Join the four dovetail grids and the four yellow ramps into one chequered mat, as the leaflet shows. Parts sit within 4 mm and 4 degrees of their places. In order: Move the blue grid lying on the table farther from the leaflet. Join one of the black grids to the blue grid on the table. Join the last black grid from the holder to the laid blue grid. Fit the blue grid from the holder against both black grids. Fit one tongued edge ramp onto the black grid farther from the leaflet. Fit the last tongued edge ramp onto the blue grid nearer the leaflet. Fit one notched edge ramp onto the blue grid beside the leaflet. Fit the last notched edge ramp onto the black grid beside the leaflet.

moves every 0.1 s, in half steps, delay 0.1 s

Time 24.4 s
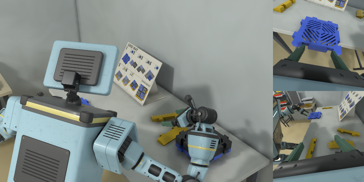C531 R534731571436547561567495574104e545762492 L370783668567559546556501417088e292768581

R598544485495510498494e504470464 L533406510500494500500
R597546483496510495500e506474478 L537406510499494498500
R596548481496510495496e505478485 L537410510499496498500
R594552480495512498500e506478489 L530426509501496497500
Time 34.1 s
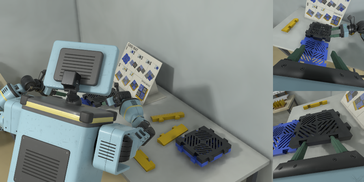C531 R449783692455558568583500555078e499760582 L382750672565557550561500421088e290750603

hold
hold
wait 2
R503500501503500501500
R503502503505498502500
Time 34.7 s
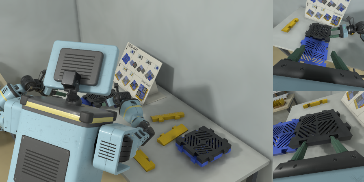C531 R449784692455558568583500555078e499760582 L382750672565557550561500421088e290750603

R504506505508496503500
R504512505512498503500
R503516503514500507500
R502518499514500507500
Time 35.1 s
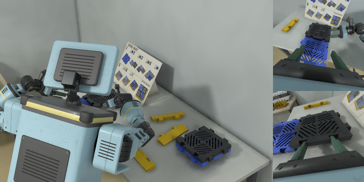C531 R450786693452554569582498557078e499762581 L382750672565557550561500421088e290750603

R502514499511500506500
R502510499
R502504499503500503500
hold
